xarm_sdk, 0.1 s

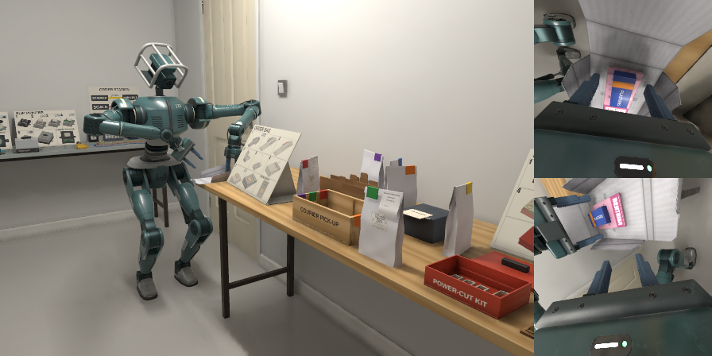R 383 27 81, 5 71 -70, -6 -70 -71, 43. L 465 171 26, -1 -16 -99, 100 -8 0, 78. Base. Camera 2108 -826 435, -78 58 -22, 60 80 0
right.set_servo_cartesian([383.2, 26.8, 81.2, -134.7, 0.3, -4.3])
right.set_gripper_position(334)
left.set_servo_cartesian([464.9, 171.5, 26.2, 179.9, 9.1, 85.7])
left.set_gripper_position(606)
base.move(0.0, 0.0, 0.0)

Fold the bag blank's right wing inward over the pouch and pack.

right.set_servo_cartesian([378.1, 38.9, 76.4, -134.6, 0.4, -3.9])
right.set_gripper_position(222)
left.set_servo_cartesian([465.5, 180.5, 25.1, 180.0, 18.7, 85.7])
left.set_gripper_position(620)
